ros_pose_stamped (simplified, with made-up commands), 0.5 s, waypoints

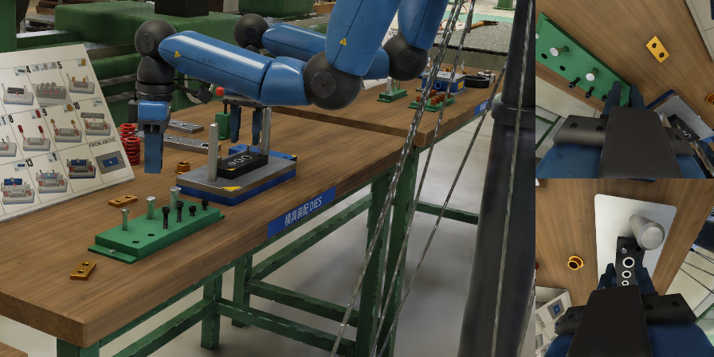R 443 -89 93, 0 0 -100, -99 -13 0, 35. L 507 211 101, 0 0 -100, 36 -93 0, 19. Base. Camera -127 1456 529, 30 -90 -30, -94 -33 7
right_pose: {position: {x: 0.4429, y: -0.0892, z: 0.0929}, orientation: {x: 0.752, y: -0.659, z: -0.002, w: 0.001}}
right_gripper: {position: 0.0350}
left_pose: {position: {x: 0.5069, y: 0.2111, z: 0.1007}, orientation: {x: -0.983, y: -0.183, z: -0.001, w: 0.001}}
left_gripper: {position: 0.0186}
base: {forward: 0.0000, left: 0.0000, turn_left: 0.000}

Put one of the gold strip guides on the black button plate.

right_pose: {position: {x: 0.5288, y: -0.1536, z: 0.0865}, orientation: {x: 0.678, y: -0.735, z: 0.001, w: -0.003}}
left_pose: {position: {x: 0.5016, y: 0.2819, z: 0.0967}, orientation: {x: -0.834, y: -0.552, z: 0.000, w: -0.001}}
left_gripper: {position: 0.0586}
base: {forward: 0.0000, left: -0.0001, turn_left: 0.000}
